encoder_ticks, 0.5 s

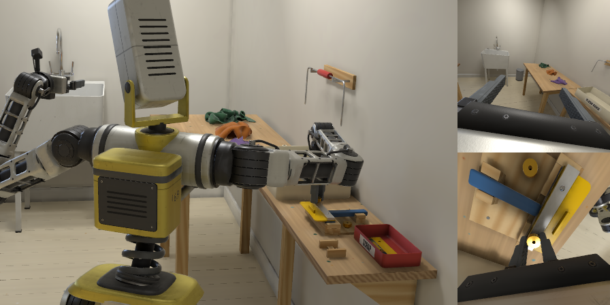R joints 78 44 -72 68 -101 95 136, 546 -325 884, 0 0 -100, -92 40 0, 25. L joints 0 58 61 136 -116 75 15, 372 442 1212, 99 10 -7, 10 -99 -6, 110. Torso joints 357. Base. Camera -1228 -519 1495, 93 25 -26, 27 -96 4
2935,2549,1227,2822,894,3134,3591,25,2045,2704,2740,3593,724,2906,2223,110,357,0,0,2048

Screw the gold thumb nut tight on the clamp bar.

2924,2547,1248,2824,881,3142,3951,35,2045,2703,2740,3593,723,2906,2223,110,357,0,0,2048
